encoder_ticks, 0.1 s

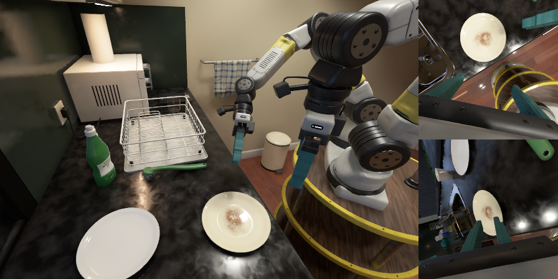R joints -16 43 28 99 38 35 -15, 462 341 120, -21 74 -64, 26 -59 -76, 27. L joints 16 -14 -25 117 -14 70 -37, 285 427 233, 0 0 -100, 0 -100 0, 110. Camera 318 832 523, 38 -75 -55, -89 -46 3
1869,2532,2371,3179,2481,2444,1878,27,2235,1887,1764,3382,1894,2846,1627,110

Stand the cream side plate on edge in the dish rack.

1918,2592,2413,3197,2515,2432,1814,37,2235,1887,1764,3382,1893,2846,1627,110
